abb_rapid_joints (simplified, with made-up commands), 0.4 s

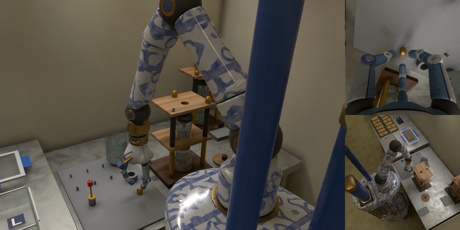R joints -14 36 5 127 -8 18 28, 396 113 60, -1 0 -100, 100 -3 -1, 33, tips 0 -24 146, 21 12 146, -21 12 146. Torso joints 579. Base. Camera -299 462 676, 75 -51 -43, -55 -84 3
MoveAbsJ [-13.9,36.1,4.9,127.1,-8.2,17.8,27.7], v10, fine, tool0;
g_MoveTo 32.8;
Set_thumb [0.0,-24.4,146.3];
Set_index [21.1,11.9,146.1];
Set_middle [-21.2,12.4,146.3];
Set_torso [579.1];
Set_base [0.0,0.0,0.0];

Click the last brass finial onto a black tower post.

MoveAbsJ [-15.3,40.5,3.4,126.4,-8.7,13.4,28.3], v80, fine, tool0;
g_MoveTo 30.6;
Set_thumb [0.0,-22.4,146.3];
Set_index [19.1,11.0,146.1];
Set_middle [-19.2,11.4,146.2];
Set_base [-0.1,0.2,0.0];
